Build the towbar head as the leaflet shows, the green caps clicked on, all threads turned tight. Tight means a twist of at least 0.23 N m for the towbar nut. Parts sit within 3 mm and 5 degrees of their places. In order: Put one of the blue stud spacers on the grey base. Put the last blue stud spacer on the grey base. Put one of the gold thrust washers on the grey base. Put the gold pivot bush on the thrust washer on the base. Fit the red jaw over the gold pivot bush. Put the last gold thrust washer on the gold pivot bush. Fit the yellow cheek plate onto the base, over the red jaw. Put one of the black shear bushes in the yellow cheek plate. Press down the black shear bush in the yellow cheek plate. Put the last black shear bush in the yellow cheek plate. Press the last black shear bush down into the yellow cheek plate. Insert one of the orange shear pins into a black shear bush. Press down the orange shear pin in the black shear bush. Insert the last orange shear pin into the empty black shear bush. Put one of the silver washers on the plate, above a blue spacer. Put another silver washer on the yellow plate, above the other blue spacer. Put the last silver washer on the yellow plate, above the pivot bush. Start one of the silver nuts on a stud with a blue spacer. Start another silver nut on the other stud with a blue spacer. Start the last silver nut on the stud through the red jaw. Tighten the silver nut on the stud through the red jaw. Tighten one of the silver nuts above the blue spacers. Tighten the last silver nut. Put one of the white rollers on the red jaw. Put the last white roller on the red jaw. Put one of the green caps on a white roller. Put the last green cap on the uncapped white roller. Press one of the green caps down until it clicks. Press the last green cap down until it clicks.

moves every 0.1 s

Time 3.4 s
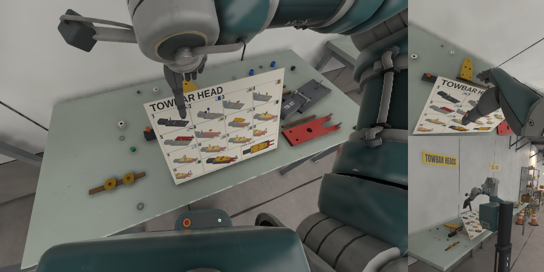C560 R493562316499600500493500600096t515488623i521606624m504606625r487607622l472604602e575522313 E497559

R499500499
R502492503e508493494
R507479511e516484486
R517476522e525492485
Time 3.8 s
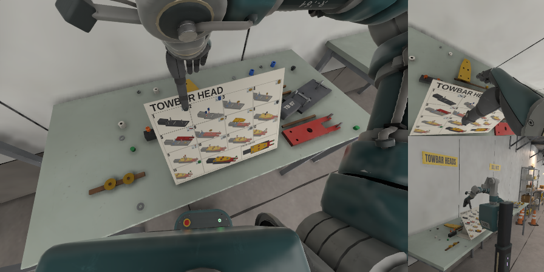C560 R495557320499600500493500600096t515488623i521606624m504606625r487607622l472604602e578519311 E497559

R526484534e531508488
R531495543e533517490
R532502546
R532506544
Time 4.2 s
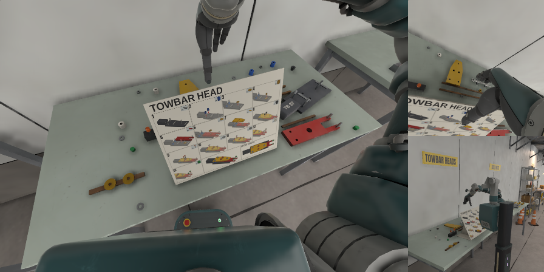C560 R508555338499600500493500600096t515488623i521606624m504606625r487607622l472604602e590524306 E497559

R531507543
R532508543
R533509543
R536509541
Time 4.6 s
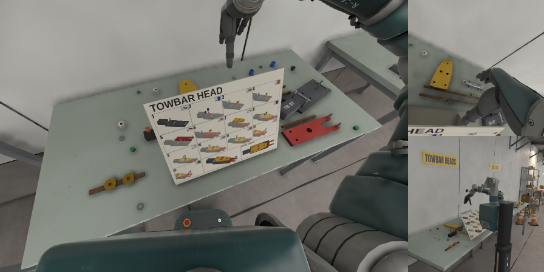C560 R522559357499600500493500600096t515488623i521606624m504606625r487607622l472604602e599532303 E497559

R538508538
R542508534500502500500
R544509530500505499500
R547509525501508499500
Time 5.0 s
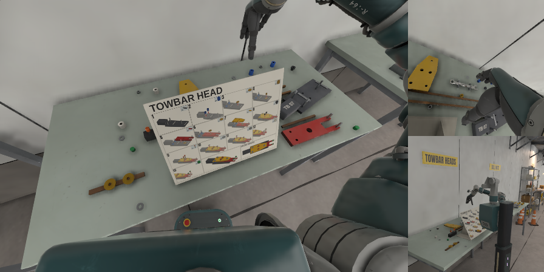C560 R540563372499600500498500600096t515488623i521606624m504606625r487607622l472604602e605537299 E497559

R549509521501509500500
R552509517500509500500
R553509513500508500500
R553508508501508499500
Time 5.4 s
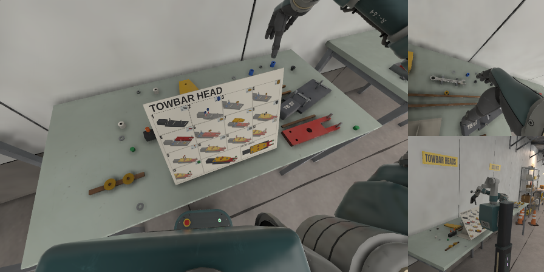C560 R563567379499600500510500599096t515488623i521606624m504606625r487607622l472604602e611541293 E497559

R554508503501508499500
R554508500500508500500
R555508498500509500500
R554510497500509499500
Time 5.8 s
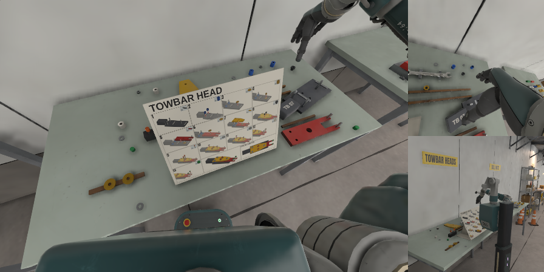C560 R586570380499600500523500597096t515488623i521606624m504606625r487607622l472604602e617545285 E497559

R553513497500508499500
R551518497500508500500
R550523497501508500500
R545531497501508499500
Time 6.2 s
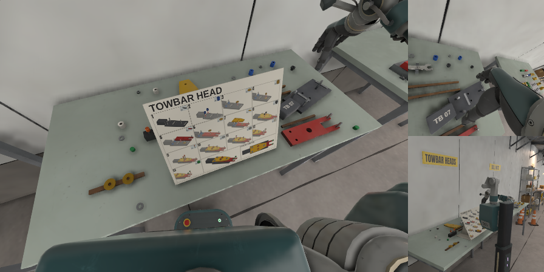C560 R608579379499600501534500594096t515488623i521606624m504606625r487607622l472604602e621548278 E497559

R537537497500508499500
R525538497500508500500
R513534498500506500500
R504523498500504499500
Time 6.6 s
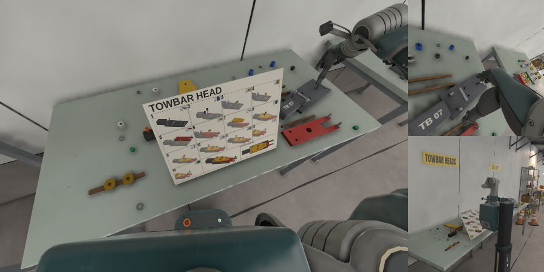C560 R618595379499600500543501590096t515488623i521606624m504606625r487607622l472604602e623552274 E497559

R500510499
hold
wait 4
R498498498
hold
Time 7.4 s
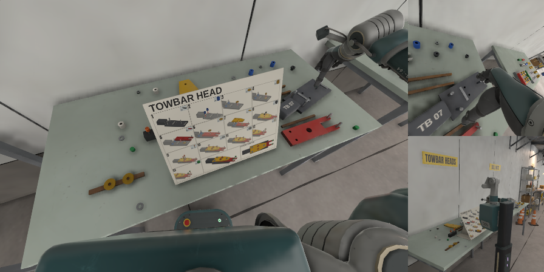C560 R618596379500600500544500590096t515488623i521606624m504606625r487607622l472604602e623553274 E497559

R498498498
hold
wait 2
Rr500499500
Ri501500500m501500500r500480501l501492504
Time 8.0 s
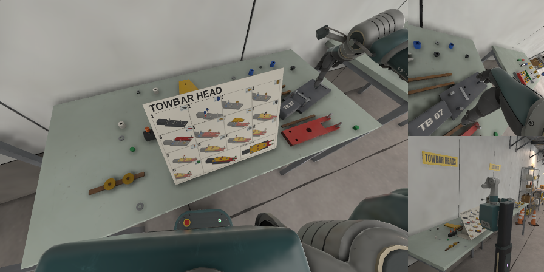C560 R618596379500600500544500590096t515488623i521606624m504606625r487606622l472604602e623553274 E497559

Ri502500500m502500500r501448487l503463506
Rr502437457l507439486
Ri502500500r502457447l506446461
Rr502485460l505472455
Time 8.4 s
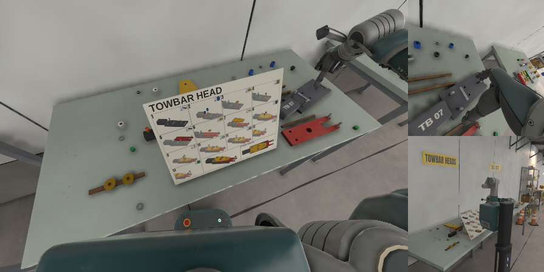C560 R618596379500600500544500590096t515488623i523605624m506606625r489540576l479540580e623553274 E497559

Rr501498486l501495473
Rr500500498
Rr500500498l501500498
Rr500501497l500500498 B500496506
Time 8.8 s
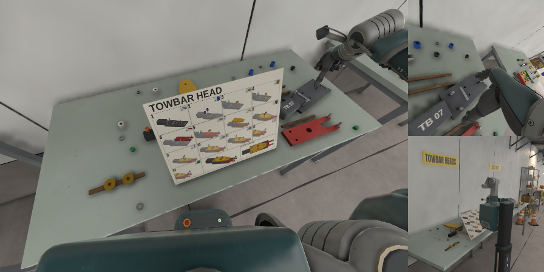C560 R618596379500600500544500590096t515488623i524605624m506606625r490540568l479538563e623553274 E497559

B500489516
Rl500500498 B501480528
Rr500500499l500500498 B501473538
B502466547
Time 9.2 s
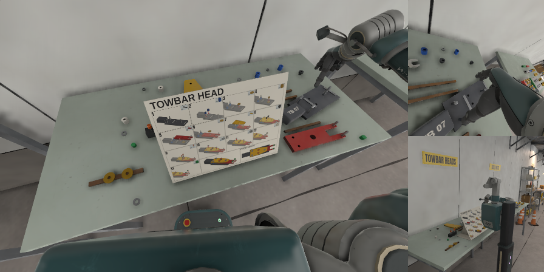C560 R618596379500600500544500590096t515488623i524605624m506606625r490540566l479539561e623553272 E497559

R499499499 B502461555
B503457561
B503455564
B504454566
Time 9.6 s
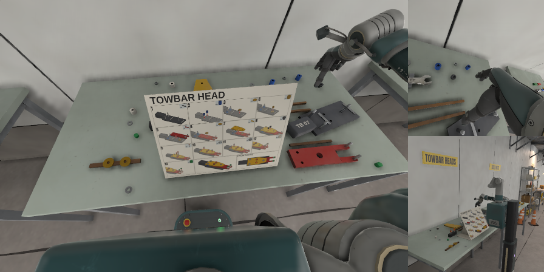C560 R618596379500600500544500590096t515488623i524605624m506606625r490540566l479539560e622553271 E497559

B504454565
B503456563
B502459558
B502464552
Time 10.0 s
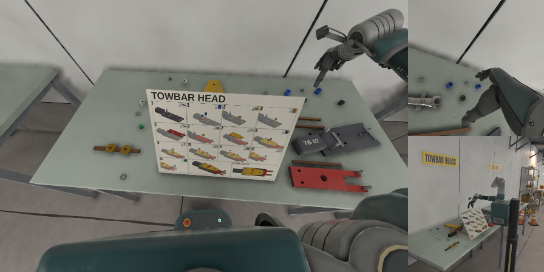C560 R617596379500600500544500590096t515488623i524605624m506606625r490540566l479539560e622553272 E497559

R498498498501500500500 B502469544
B501476534
B501484523
B500492512
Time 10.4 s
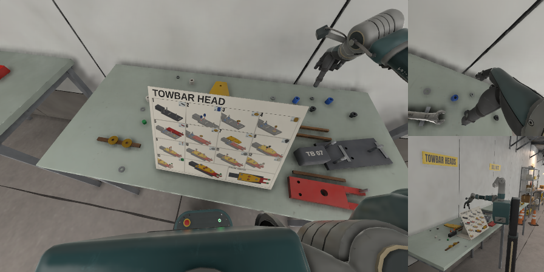C560 R617596379499600501544500590096t515488623i524605624m506606625r490540566l479539560e622553273 E497559

hold
hold
hold
hold
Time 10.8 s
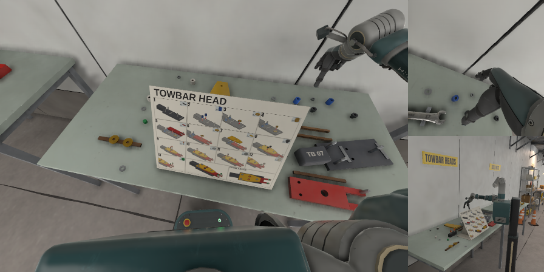C560 R618595379500600501544499590096t515488623i524605624m506606625r490540566l479539560e624553274 E497559

hold
hold
hold
R498502499i500498501
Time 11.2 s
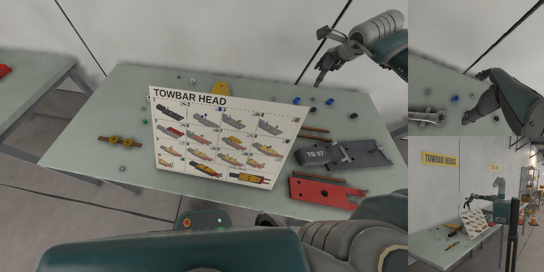C560 R618596379499600501544500590096t515488623i524605624m506606625r490540566l479539560e623553274 E497559

R498516499t500506501i500491501m500494500
R497532500t500511501i500486501m500488500
R496546500t500511501i500488500m500488500
R497551499500499500500t500513500i500490499m500488500
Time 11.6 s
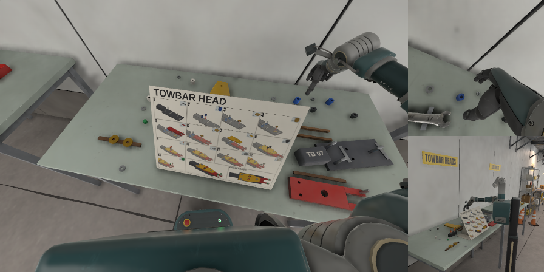C560 R617611379500600500544500590079t515499624i524591625m506595625r490540566l479539560e623556274 E497559

R498545498t500513500i500489500m500488500
R499533498t500513500i500489500m500488500
R499518499500500499500t500506500i500494500m500490500
R499507499t500504500i500496500m501495500
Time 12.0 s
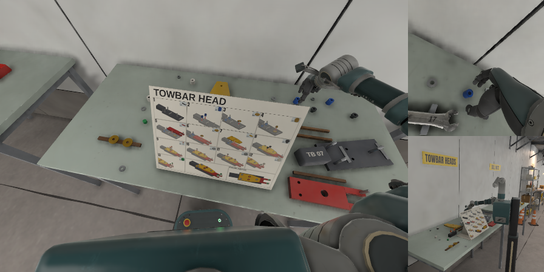C560 R617623379500600500543500590054t515511624i524580625m506581625r490540566l479539560e622559275 E497559

Rt500503500i500499500m501497500
Rt500508500i500495500m500496499r500500499l500501499
Rt500501500i500499500m500499500r499500500
Rt500506500i500497500m500497500r500500499
Rt500498500i500502500m500501500r500500501
Rm500501500
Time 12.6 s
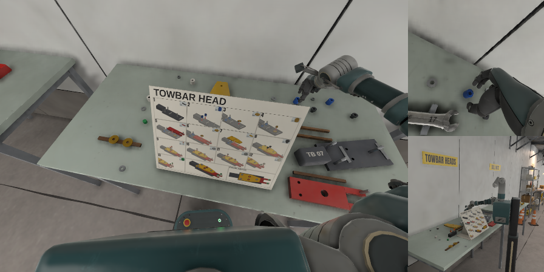C560 R617623379500600500543500590044t515518624i524576625m506577625r490540565l478539559e622560275 E497559

R498500499
R498505502
R498511504
R498514503
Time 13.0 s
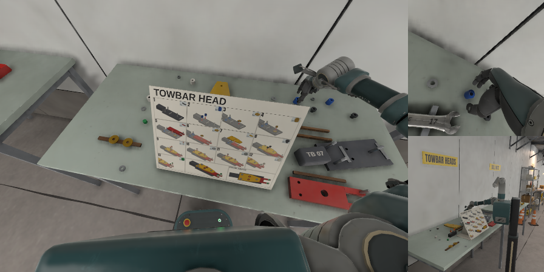C560 R617626380500600500543500590048t515515624i524578625m506579625r490540566l478540559e621560277 E497559

R499513500
R499508499
R499504498
hold
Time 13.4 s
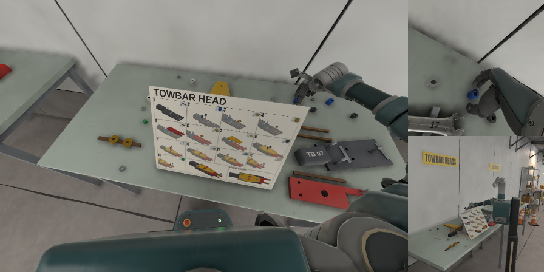C560 R616630381500600500543500590048t515515624i524578625m506579625r490540566l478540559e621562278 E497559

hold
hold
Rt500505500i500495500m500495500
hold
Rt500505500i500495500m500495500
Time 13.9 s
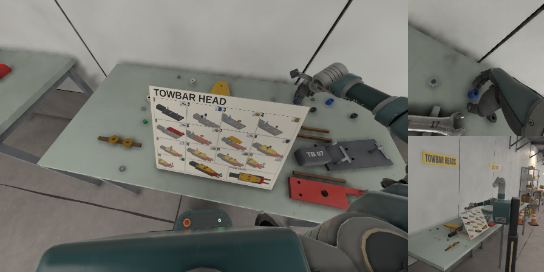C560 R616630381500600500543500590042t515518624i524575625m506575625r490540566l478540559e621562278 E497559

Rt500504500i500495500m500495500
Rt500504500i500495500m500495500
Rt500504500i500495500m500495500
Rt500504500i500495500m500495500
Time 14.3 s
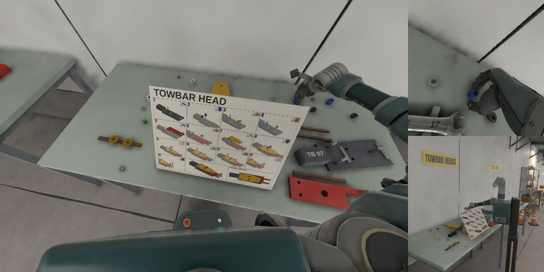C560 R616630381500600500543500590031t515523624i524569625m506569625r490540566l478540559e621562278 E497559

Rt500504500i500495500m500495500
Rt500504500i500495500m500495500
Rt500505500i500495500m500495500
Rt500505500i500495500m500495500
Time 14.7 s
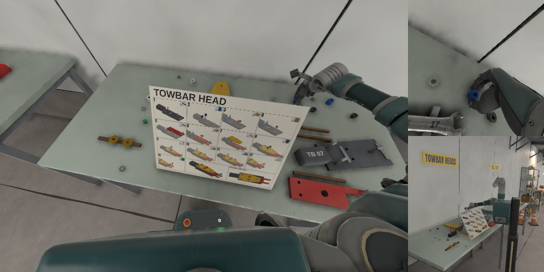C560 R616630381500600500543500590021t515527625i524563625m506563625r490540566l478540559e621562278 E497559

Rt500505500i500495500m500495500
Rt499500500i500495500m500500499
Rt500505498i499498499m500498498
Rt501514496i499495498m500494497r500500497l501500498
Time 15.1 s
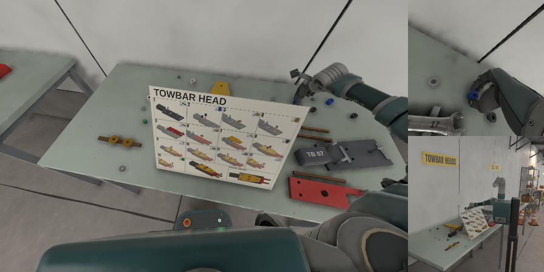C560 R616630381500600500543500590018t515528625i524559626m506562625r490540566l478540559e621562278 E497559

Rt502521493i498493497m499491497
R499499499t501516496i499493498m499492498r500500497l501500497
Rr500500497
Rr500500497l501500498
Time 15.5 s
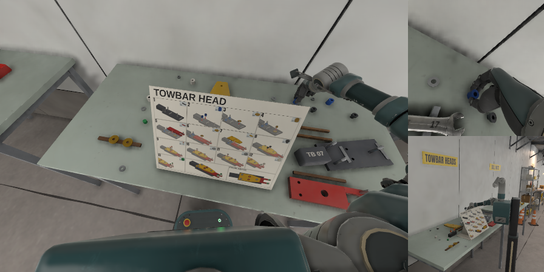C560 R616630381500600500543500590015t515531624i524560626m506561625r490540563l479540556e621562278 E497559

Rr500500497l500500498
hold
Rr500500497l500500498
hold
Rr500501497l500501498
hold
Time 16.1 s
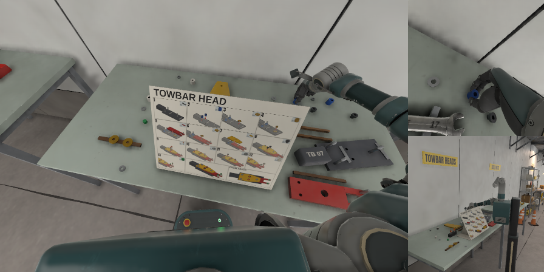C560 R616630381500600500543500590015t515531624i524559626m506561625r490540558l479540553e621562278 E497559

hold
Rm500492497r500501499l500501499
hold
R499500499
Rr499501499l500501499
hold
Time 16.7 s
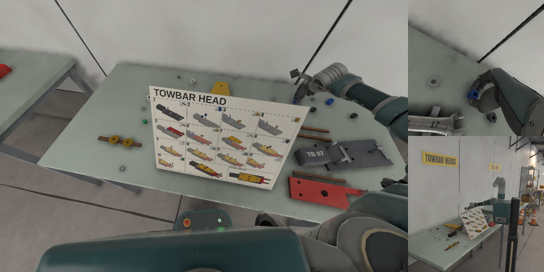C560 R616630381500600500543500590015t515530624i524559625m506561625r490542556l478542551e621562278 E497559

hold
R499498499
R499495499
R499483498
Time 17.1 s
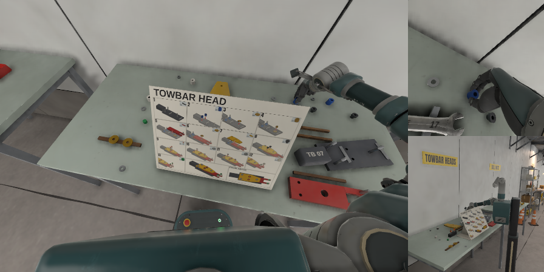C560 R616629381500600500543500590015t515530624i524559626m506561626r490542556l478542551e621562278 E497559

R499471495
R501468480
R504473463
R506481452500501500500t501515495i498492497m500492496r500501500
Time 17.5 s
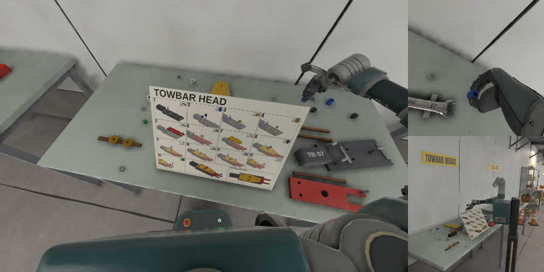C560 R618617370500600500543500590015t515530624i524559626m506561626r490542556l478542551e625558269 E497559

R505486449t501517495i498491497m500491496
R505490449t501519493i498490496m500490495
R505490449t501521493
R505490449499501501500
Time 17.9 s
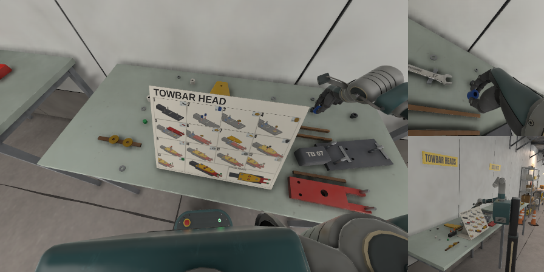C560 R621613349500600500544499590014t515531624i524559625m506561625r490543556l478542551e630554249 E497559

R505490448e503492450
R506490448e499495448
R506490449500501500500e495495446
R505491450
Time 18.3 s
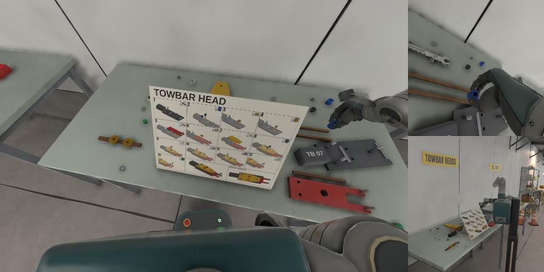C560 R623609328500600501545499589014t515531624i524559625m506561625r490543556l478542551e629551227 E497559

R504495453
R503503465
R502512479
R501511491
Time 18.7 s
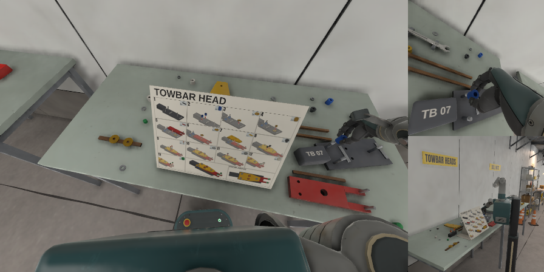C560 R625612316500600500546500589014t515531624i524559625m506561625r490543556l478542551e626548213 E497559

R500505498
hold
hold
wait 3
R499500501
